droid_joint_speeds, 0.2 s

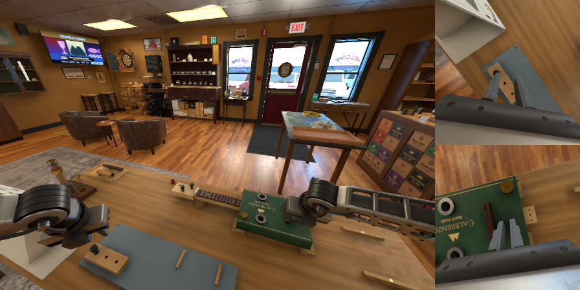R joints 81 44 -100 101 -125 67 75, 522 -200 62, 42 -6 -91, -13 -99 0, 12. L joints 75 98 -92 136 -123 72 81, 320 400 109, 30 21 -93, 57 -82 0, 29. Torso joints 473. Base. Camera 130 17 518, 88 16 -44, 18 -98 0

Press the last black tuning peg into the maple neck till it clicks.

[-0.02, -0.01, -0.01, -0.01, -0.03, -0.02, 0.01, 0.89, 0.21, 0.31, -0.58, 0.03, -0.31, -0.30, 0.06, 0.74, 0.013, 0.000, 0.000, 0.00]
